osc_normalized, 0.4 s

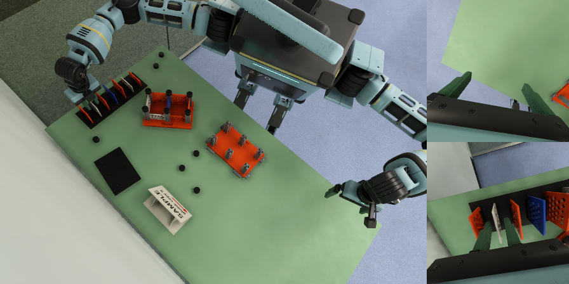R 467 -599 63, -1 0 -100, -95 31 1, 28. L 439 385 152, 0 0 -100, 0 -100 0, 110. Base. Camera 815 1 1028, -39 -10 -91, -42 90 8

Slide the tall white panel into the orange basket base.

[0.000, 0.000, -0.003, 0.000, 0.000, 0.000, 1.00, 0.000, 0.000, 0.000, 0.000, 0.000, 0.000, -1.00, 0.000, 0.000, 0.000]
